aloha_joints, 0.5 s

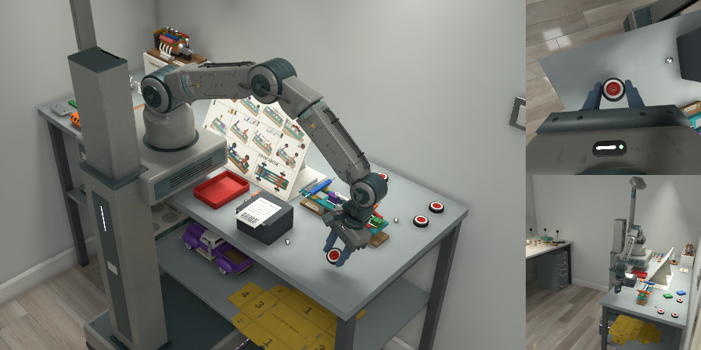R joints 82 65 -7 63 -2 68 -72, 78 -600 58, -16 25 -95, 25 95 21, 42. Torso joints 579. Base. Camera -931 -1278 1134, 61 56 -57, 68 -74 0
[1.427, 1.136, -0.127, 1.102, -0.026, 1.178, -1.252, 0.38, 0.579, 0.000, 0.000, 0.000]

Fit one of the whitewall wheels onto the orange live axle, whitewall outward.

[1.714, 1.058, 0.189, 1.277, 0.266, 1.079, -1.584, 0.29, 0.579, 0.000, 0.000, 0.000]
